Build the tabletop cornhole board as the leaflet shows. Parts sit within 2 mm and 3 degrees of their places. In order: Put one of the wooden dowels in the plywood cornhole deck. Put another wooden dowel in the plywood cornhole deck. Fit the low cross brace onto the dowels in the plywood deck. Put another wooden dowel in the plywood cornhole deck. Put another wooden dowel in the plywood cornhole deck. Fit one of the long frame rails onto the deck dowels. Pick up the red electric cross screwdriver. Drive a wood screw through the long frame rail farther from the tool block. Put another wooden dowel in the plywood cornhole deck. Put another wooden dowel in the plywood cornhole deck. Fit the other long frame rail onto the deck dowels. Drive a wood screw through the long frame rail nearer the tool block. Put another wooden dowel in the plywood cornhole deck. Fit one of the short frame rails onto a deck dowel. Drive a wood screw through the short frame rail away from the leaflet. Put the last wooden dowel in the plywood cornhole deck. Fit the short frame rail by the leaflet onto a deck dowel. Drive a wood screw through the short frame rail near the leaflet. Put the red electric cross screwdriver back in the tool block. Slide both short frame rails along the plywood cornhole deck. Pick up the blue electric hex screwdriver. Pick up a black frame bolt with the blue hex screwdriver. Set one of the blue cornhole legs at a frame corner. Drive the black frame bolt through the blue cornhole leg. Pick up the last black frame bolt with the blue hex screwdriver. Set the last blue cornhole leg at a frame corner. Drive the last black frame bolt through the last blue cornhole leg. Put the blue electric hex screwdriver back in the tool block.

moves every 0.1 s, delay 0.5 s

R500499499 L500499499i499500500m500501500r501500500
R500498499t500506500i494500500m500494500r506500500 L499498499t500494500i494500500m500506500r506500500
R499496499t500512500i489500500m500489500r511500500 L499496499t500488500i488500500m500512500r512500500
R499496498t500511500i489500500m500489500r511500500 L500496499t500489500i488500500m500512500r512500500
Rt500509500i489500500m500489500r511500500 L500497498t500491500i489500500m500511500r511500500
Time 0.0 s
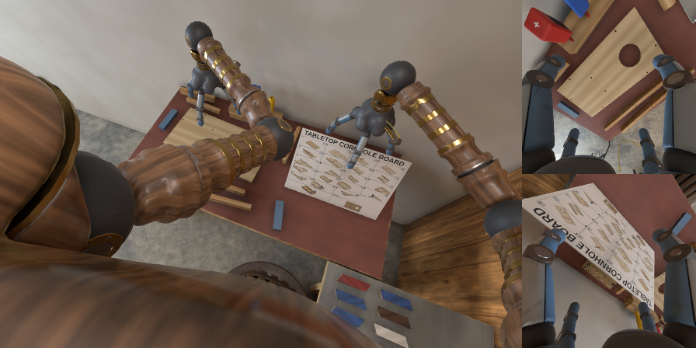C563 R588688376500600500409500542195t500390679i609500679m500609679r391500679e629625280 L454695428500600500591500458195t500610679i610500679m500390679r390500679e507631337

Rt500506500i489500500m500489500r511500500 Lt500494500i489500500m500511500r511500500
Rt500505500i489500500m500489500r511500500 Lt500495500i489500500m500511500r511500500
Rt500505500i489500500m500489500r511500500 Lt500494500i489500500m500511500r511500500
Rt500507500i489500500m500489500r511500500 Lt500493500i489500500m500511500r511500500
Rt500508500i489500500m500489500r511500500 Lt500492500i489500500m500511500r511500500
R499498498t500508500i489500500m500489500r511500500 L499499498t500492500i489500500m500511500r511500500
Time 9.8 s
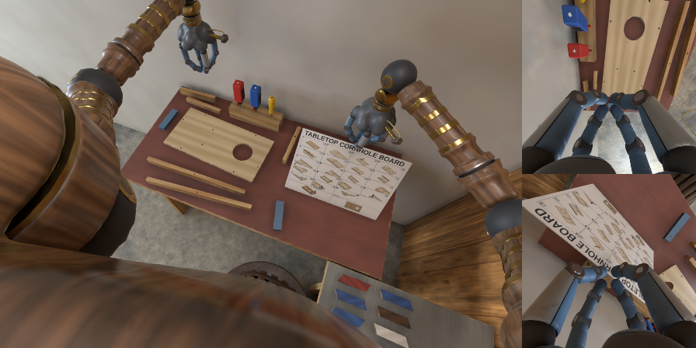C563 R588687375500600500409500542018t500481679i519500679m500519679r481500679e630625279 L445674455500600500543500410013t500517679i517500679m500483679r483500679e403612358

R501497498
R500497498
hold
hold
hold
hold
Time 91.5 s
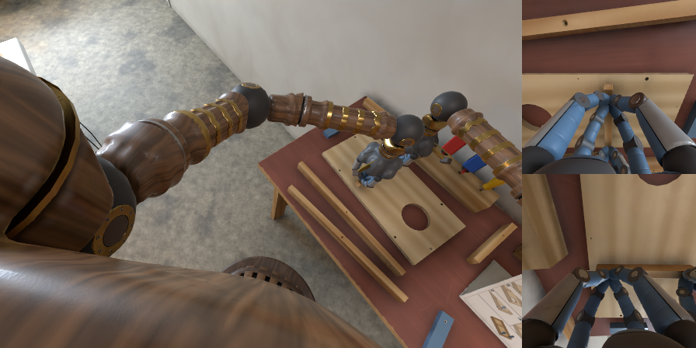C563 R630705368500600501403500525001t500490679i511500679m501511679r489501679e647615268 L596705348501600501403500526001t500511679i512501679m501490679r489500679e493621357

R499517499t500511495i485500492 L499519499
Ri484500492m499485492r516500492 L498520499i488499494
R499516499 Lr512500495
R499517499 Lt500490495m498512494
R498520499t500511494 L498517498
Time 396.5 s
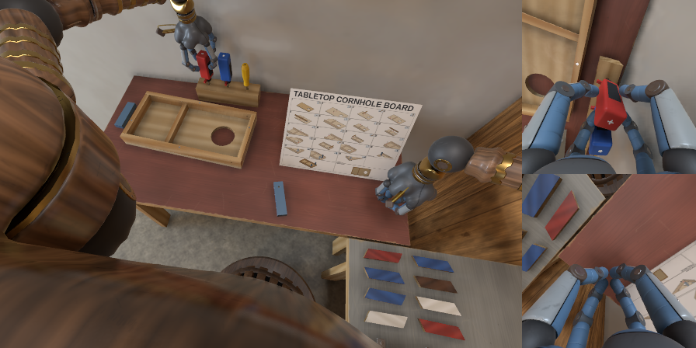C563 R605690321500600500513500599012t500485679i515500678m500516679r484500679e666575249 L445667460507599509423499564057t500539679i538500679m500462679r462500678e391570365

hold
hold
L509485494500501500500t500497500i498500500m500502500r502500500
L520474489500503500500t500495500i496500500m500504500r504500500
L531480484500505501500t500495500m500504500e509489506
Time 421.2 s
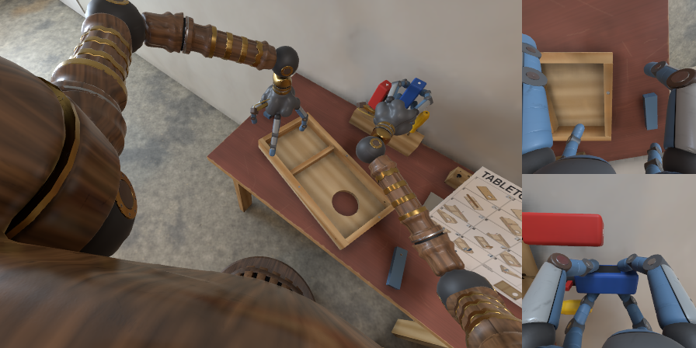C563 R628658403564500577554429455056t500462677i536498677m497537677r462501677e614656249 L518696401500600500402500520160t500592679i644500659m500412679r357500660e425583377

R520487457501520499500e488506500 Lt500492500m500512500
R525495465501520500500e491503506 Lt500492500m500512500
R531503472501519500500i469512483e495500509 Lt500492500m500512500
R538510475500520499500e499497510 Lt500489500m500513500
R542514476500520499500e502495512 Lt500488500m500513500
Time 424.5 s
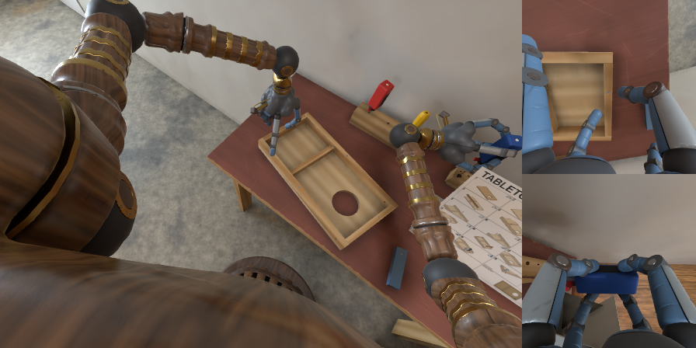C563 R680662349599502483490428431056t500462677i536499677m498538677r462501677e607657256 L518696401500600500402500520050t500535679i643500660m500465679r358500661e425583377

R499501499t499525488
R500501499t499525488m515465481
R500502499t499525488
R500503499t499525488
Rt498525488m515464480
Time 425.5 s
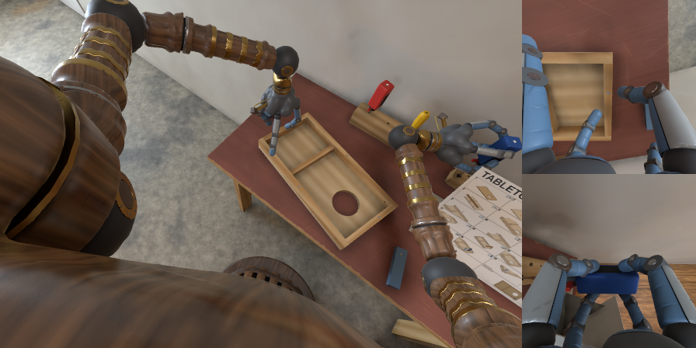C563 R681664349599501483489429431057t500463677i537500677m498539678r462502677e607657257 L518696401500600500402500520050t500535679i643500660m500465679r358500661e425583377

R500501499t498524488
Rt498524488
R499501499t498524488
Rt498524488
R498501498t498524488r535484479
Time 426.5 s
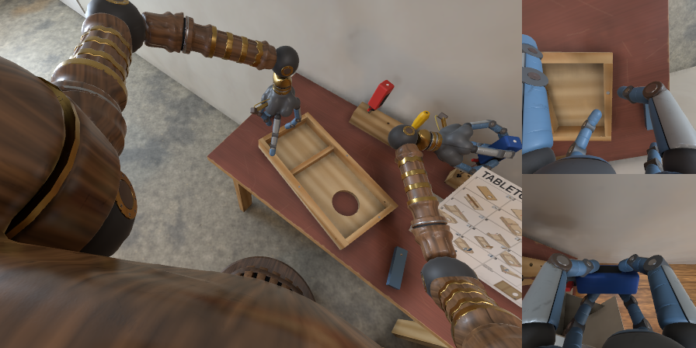C563 R680664350599501483489429431057t500463677i537500677m498539678r462502677e607657257 L518696401500600500402500520050t500535679i643500660m500465679r358500661e425583377

R501499499t498524488
Rt498524488
R500499500t498524488
Rt498524488
R499499499t498524488
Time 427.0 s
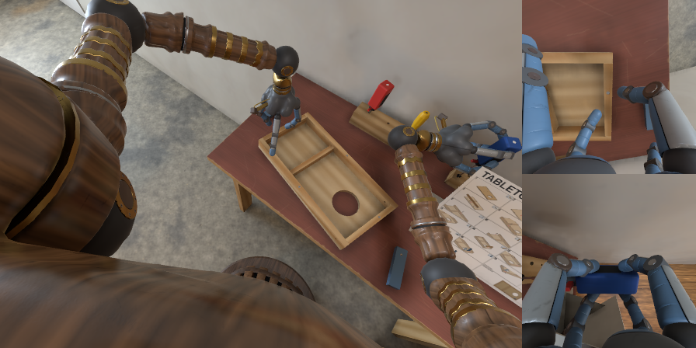C563 R680665349599501483489428431057t500463677i537500677m498539678r462502677e607657256 L518696401500600500402500520050t500535679i643500660m500465679r358500661e425583377

Rt498524488r535483480
R499499498t498524488r535483479
Rt498524488m518464479
Rt498524488
Rt498524488
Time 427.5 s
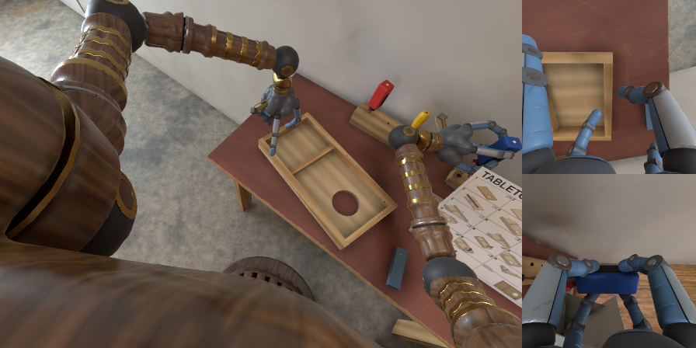C563 R681665349599501483489428431057t500463677i537500677m498539677r462502677e607657256 L518696401500600500402500520050t500535679i643500660m500465679r358500661e425583377

R500495499t498524488 L500499500500498500500
R500486499t498524488 L501499504500493500500
R500477498t498524488 L501500508501487500500
R500472498t498524488 L501500510501483500500
R500472498t498524488e509493504 L502500510500482500500
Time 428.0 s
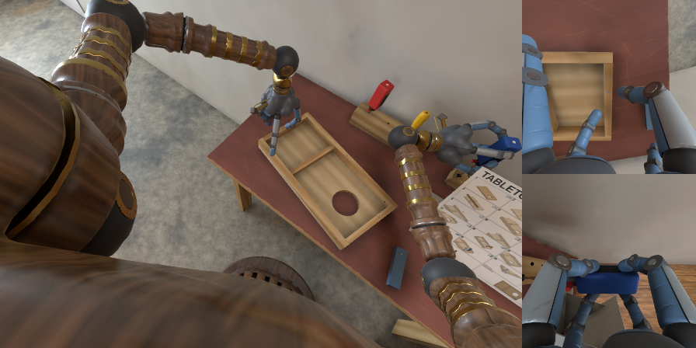C563 R680665349599501483489428431057t500462677i537500677m499539678r462502677e607657256 L518696401500600500402500520050t500535679i643500660m500465679r358500661e425583377

R499476499t498524488r535482479e509493505 L503500511500482499500
R500483499t498524488 L502500511500482500500
R500491499t498524488m519464478 L501500511500482500500e509504501
Rt498524488 L502500511501481500500e509503501
Rt498524488i468519482 L502500511501481500500e510506501
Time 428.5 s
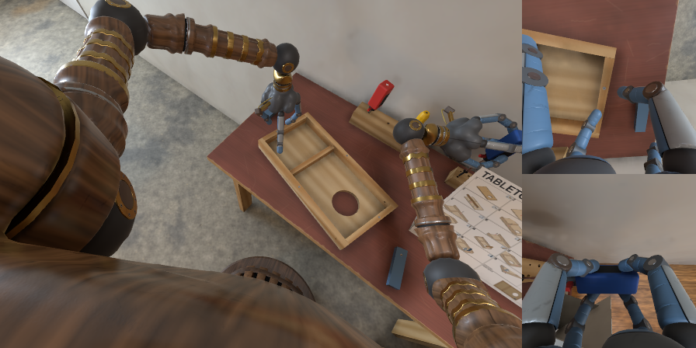C563 R680653349599502483490428431057t500462677i537500677m498539677r462502677e609656256 L519696406500600500400500495050t500535679i643500660m500465679r358500661e426585377

Rt498524488 L502500511500482500500e508505500
Rt498524488 L502500511500482500500
Rt498524488 L502500511501482500500
Rt498524488 L502500511501482500500
Rt498524488 L501500511500482500500
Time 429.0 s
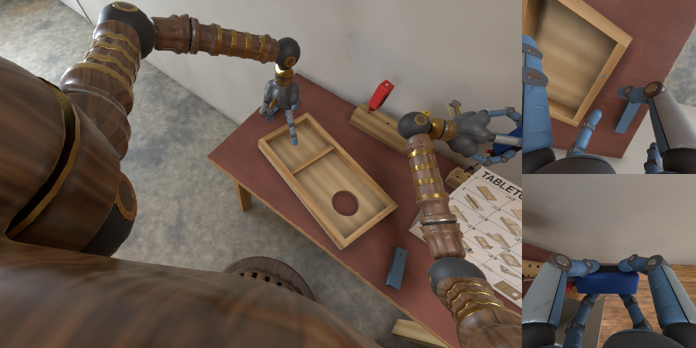C563 R680649349599502483490428431057t500462677i537500677m499539677r462501677e610655256 L520697412500600500409500459050t500535679i643500660m500465679r358500661e429587377

Rt498524488r535481479 L502500511500482499500e511504501
Rt498524488 L502500511501482500500
Rt498524488m520464478 L502500511501482500500
Rt498524488 L502500511500482500500
Rt498524488 L501500511500482500500
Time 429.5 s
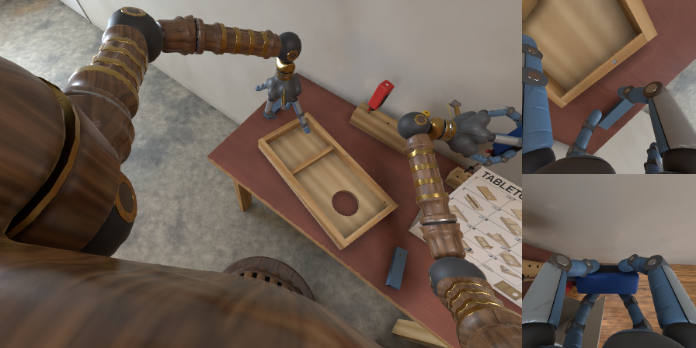C563 R680649349599502483490428431057t500462677i537500677m499539677r462501677e610655256 L521697419500600499429499430050t500535679i643500660m500465679r358500661e433590377

Rt498524488 L501500511501482500500e513503501
Rt498524488 L502500511501482500500e514503501
Rt498524488 L502499511501481500500e513504500
Rt498524488 L502500510501481500500e513504500
Rt498524488 L502500511500482500500e514504499
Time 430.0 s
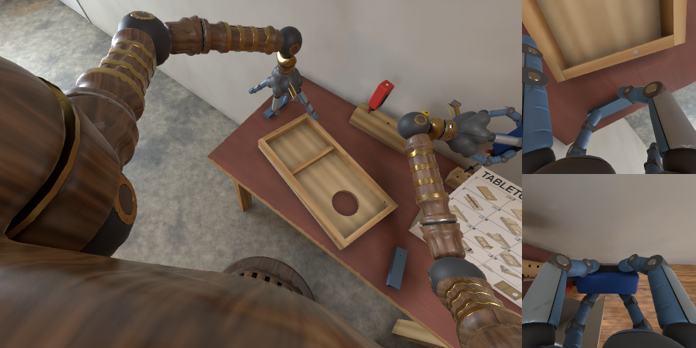C563 R680649349599502483490428431057t500462677i537500677m499539677r462501677e610655256 L522698427500600499462499408050t500535679i643500660m500465679r358500661e437592377

Rt498524488 L502500511500482500500e515505499
Rt498524488 L501500511501482500500e515504500
Rt498524488r535480479 L502500511501482500500e515504499
Rt498524488 L502499511501482499500e516505500
Rt498524488 L501499511501482500500e516504499
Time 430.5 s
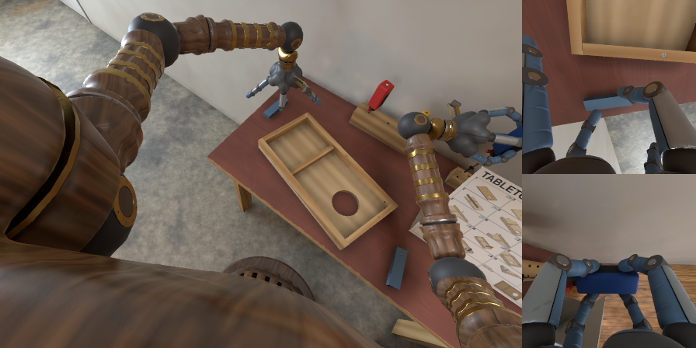C563 R680649349599502483490428431057t500462677i537500677m499539677r462501677e610655256 L524698433500600500494500400050t500535679i643500660m500465679r358500661e442593377

Rt498524488 L501500511500482500500e519503499
Rt498524488 L502500511500482500500
Rt498524488 L502499511501482500500
Rt498524488 L502500510501482500500
Rt498524488 L501500510501482500500
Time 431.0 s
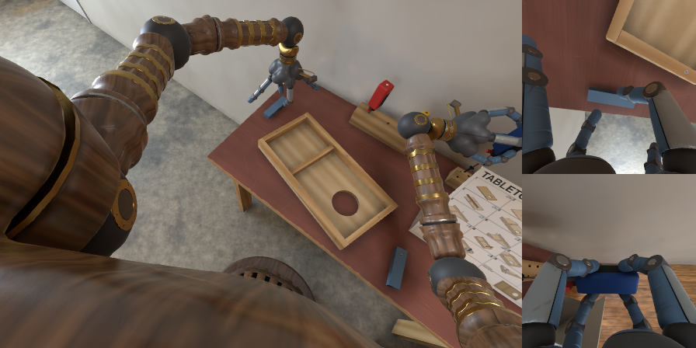C563 R680649349599502483490429431057t500462677i537500677m499539677r462501677e610655256 L525699440500600500530500404050t500535679i643500660m500465679r358500661e448594377

Rt498524488m520463478 L502500508501482500500
Rt498524488 L501503506501485500500
Rt498524488 L500509504500492500500
Rt498524488 L500510503500497500500
Rt498524488 L500505501
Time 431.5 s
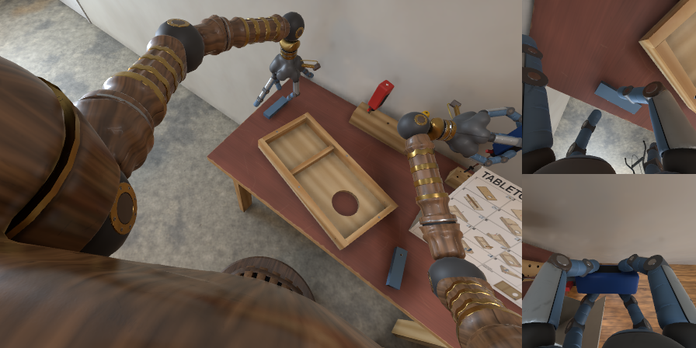C563 R680649349599502483490428431057t500462677i537500677m499538677r462501677e610655256 L526699447500600500561500421050t500535679i643500660m500465679r358500661e456596376

Rt498524488
Rt498524488
Rt498524488
Rt498524488
R499498499t498524488
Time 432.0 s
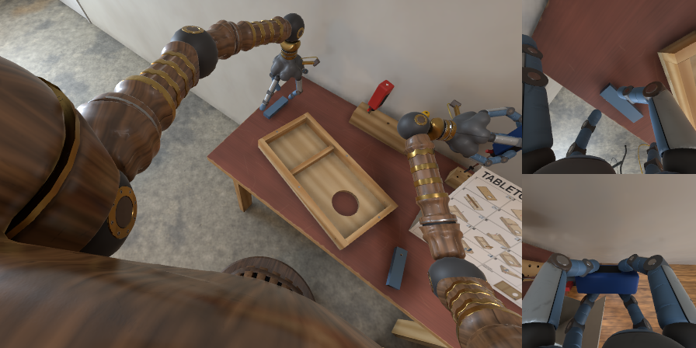C563 R680650349599502483490428431057t500462677i537500677m499538677r462501677e610655256 L527703450500600499573500431050t500535679i643500660m500465679r358500661e462598375

Rt498524488
Rt498524488 L499499498
Rt498524488
Rt498524488
R499498499t498524488
Rt498524488 L499498498
Rt498524488
Rt498524488
Rt498524488
Rt498524488 L499500498
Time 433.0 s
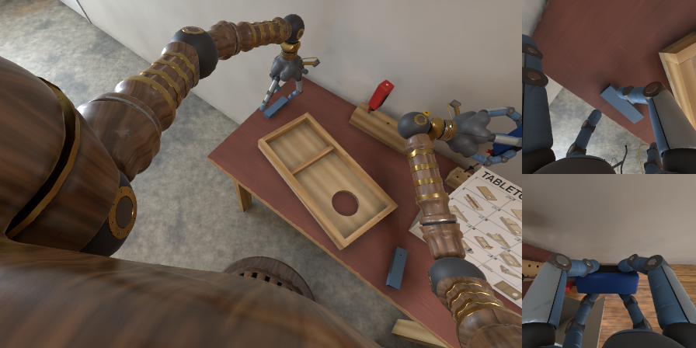C563 R680649349599502483490428431057t500462677i537500677m499538677r462501677e610655256 L527703450500600500573500431050t500535679i643500660m500465679r358500661e461598375

Rt498524488 L499508498
Rt498524488 L498517497501500499500
Rt498524488 L498520497
Rt498524488 L498517499e521508495
Rt498524488 L500514498
Rt498524488 L500510499
Rt498524488 L499507498
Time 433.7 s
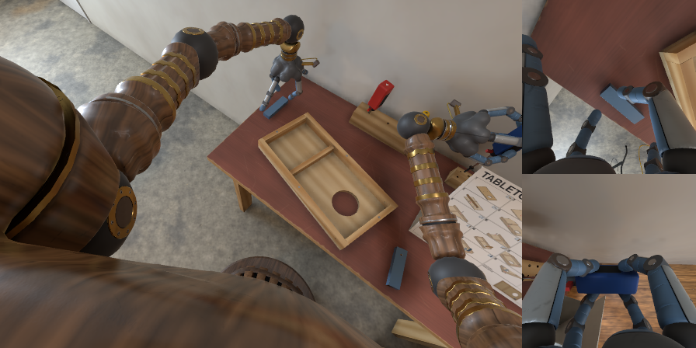C563 R680649349599502483490429431057t500462677i537500677m499538677r462501677e610655256 L527706450500600500572500431050t500535679i643500660m500465679r358500661e462601374

Rt498524488
Rt497524488
Rt497524488
Rt497524488 Lt500498500i503500498m500502500r496500497
Rt497524488 Lt500495500m500504500
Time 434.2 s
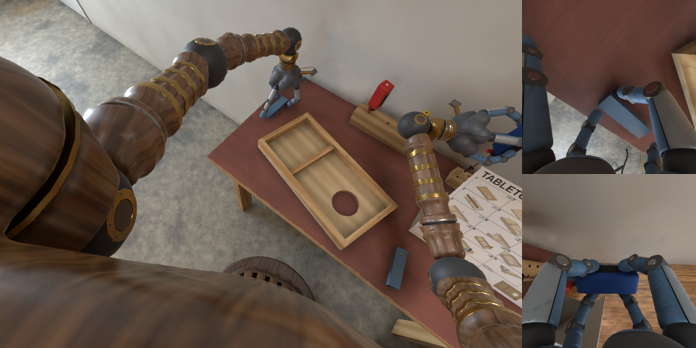C563 R680649349599502483490428431057t500462677i537500677m499538677r462501677e610655256 L527716450501600500573500431049t500535679i643500660m500465679r358500661e468604372

Rt497524488 Lm500505500
Rt497524488 Lt500495500m500505500
Rt497524488 Lt500495500m500505500
Rt497524488 Lt500495500m500505500
Rt497524488 Lt500495500m500505500
Rt497524488 Lt500495500m500505500
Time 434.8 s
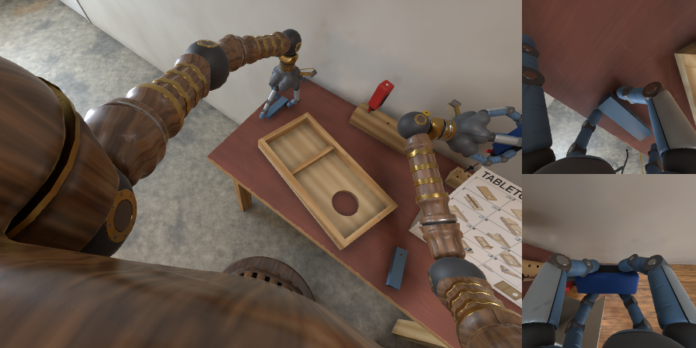C563 R680649349599502483490428431057t500462677i537500677m499538677r462501677e610655256 L527716450501600500573500431044t500532679i645500658m500468679r355500659e468604372

Rt497524488 Lt500498499i499500501m500502499r501500500
Rt497524488 Li497500503m500502498r503500503
Rt497524488 Li495500504r504500504
Rt497524488 Lt500499499i495500504r504500504
Rt497524488 Li496500503r502500501
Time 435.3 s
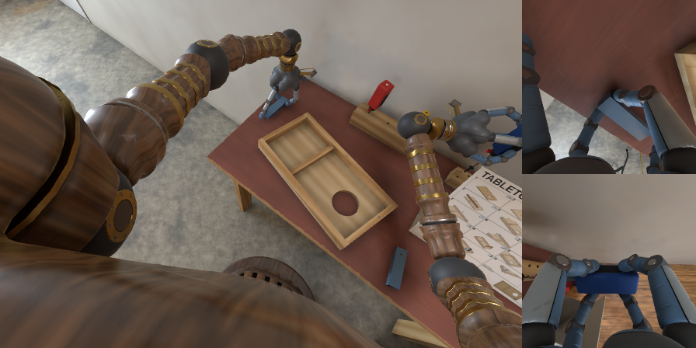C563 R680649349599502483490429431057t500462677i537500677m499538677r462501677e610655256 L527715450501600500573500431031t500525680i646500657m500474680r354500658e468604372

Rt497524488
Rt497524488
Rt497524488 L499497497
Rt497524488 L497488496
Rt497524488 L495477494
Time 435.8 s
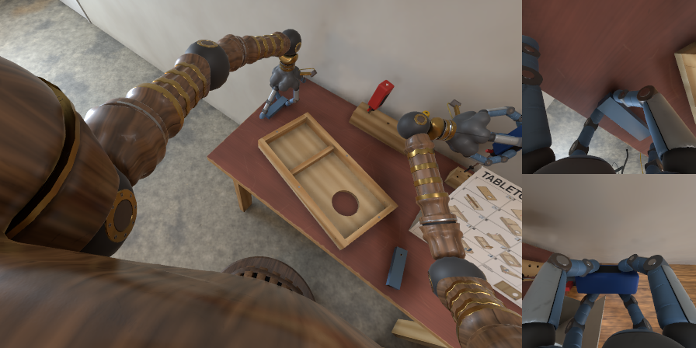C563 R680649349599502483490428431057t500462677i537500677m499538677r462501677e610655256 L527716450501600500573500431032t500525679i640500662m500473679r359500662e468604372

Rt497524488 L492471492
Rt497524488 L491470489
Rt497524488 L489471487e476484507
Rt497524488 L488474485e476486505
Rt497524488 L485477484e474490502
